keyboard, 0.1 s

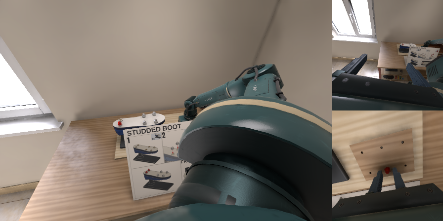R 124 582 536, -1 100 0, 98 1 19, 28. L -374 34 -199, -15 45 88, 99 13 11, 110. Base. Head -54 38. Camera 634, 0 62 79, 100 0 0

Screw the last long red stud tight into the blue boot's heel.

R> f4
